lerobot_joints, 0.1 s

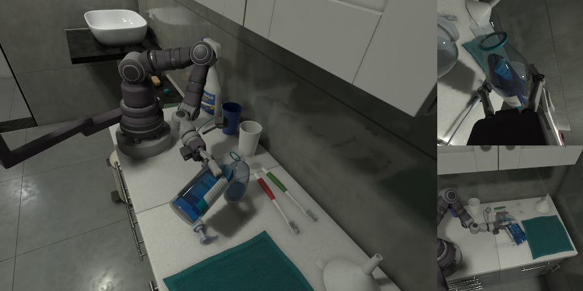R joints -41 69 -37 129 50 -55 -166, 364 -65 139, 93 -29 -21, 14 -25 96, 64. Camera 597 -366 542, -48 61 -63, 75 66 7
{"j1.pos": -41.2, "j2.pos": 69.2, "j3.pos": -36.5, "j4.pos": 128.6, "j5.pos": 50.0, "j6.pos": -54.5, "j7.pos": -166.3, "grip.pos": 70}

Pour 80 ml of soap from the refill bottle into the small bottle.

{"j1.pos": -43.7, "j2.pos": 72.9, "j3.pos": -35.9, "j4.pos": 127.7, "j5.pos": 54.8, "j6.pos": -50.6, "j7.pos": -163.9, "grip.pos": 50}
